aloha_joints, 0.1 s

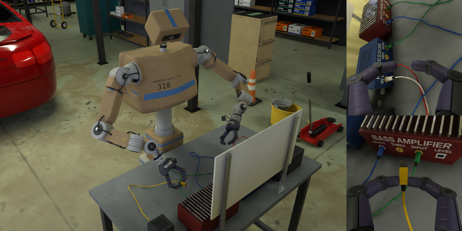R joints 17 39 -26 98 -38 -36 159, 492 -256 84, 64 30 -70, 25 -95 -18, 8, tips 0 -14 130, 0 11 130. L joints 41 42 -60 97 -38 -4 100, 433 98 130, 31 -76 -58, -85 4 -52, 22, tips 0 20 130, 0 -19 130. Torso joints 630. Base. Camera 1333 -968 1054, -69 54 -48, 62 79 -1
[0.717, 0.739, -1.043, 1.700, -0.669, -0.066, 1.746, 0.17, 0.000, 0.020, 0.130, 0.000, -0.019, 0.130, 0.294, 0.672, -0.460, 1.716, -0.670, -0.621, 2.776, 0.06, 0.000, -0.014, 0.130, 0.000, 0.011, 0.130, 0.630, 0.000, 0.000, 0.000]

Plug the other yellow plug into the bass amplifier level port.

[0.625, 0.847, -0.982, 1.812, -0.640, -0.145, 1.946, 0.18, 0.000, 0.020, 0.130, 0.000, -0.019, 0.130, 0.297, 0.620, -0.429, 1.654, -0.603, -0.811, 2.705, 0.00, 0.000, 0.003, 0.119, 0.000, -0.012, 0.113, 0.630, 0.000, 0.000, 0.000]
